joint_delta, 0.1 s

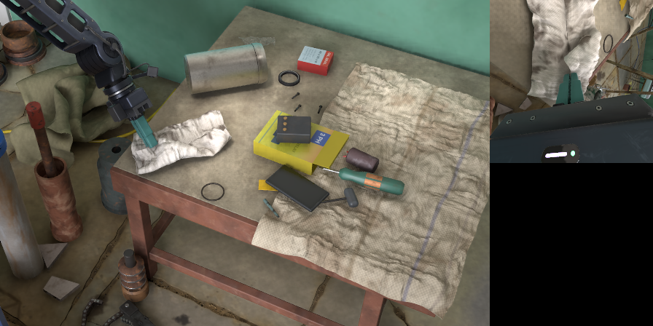R joints -52 92 -40 91 20 27 17, 771 6 37, 6 -64 -76, 8 -76 64, 2. Camera 172 -1022 1246, 44 51 -74, 76 -65 0

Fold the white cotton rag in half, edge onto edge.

R498508502488502504507499
